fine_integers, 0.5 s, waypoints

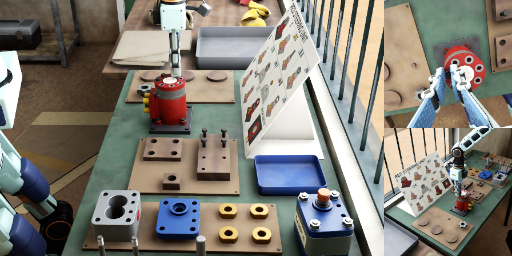R 506 77 969, 0 0 -100, -21 -98 0, 12. Base. Camera 314 -1095 1527, 16 83 -53, 98 -21 -2
50616,7657,96886,31226,-3345,-72,1201,0,0,0

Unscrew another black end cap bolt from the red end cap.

50445,8177,96899,29251,11528,-22,672,-14,9,0
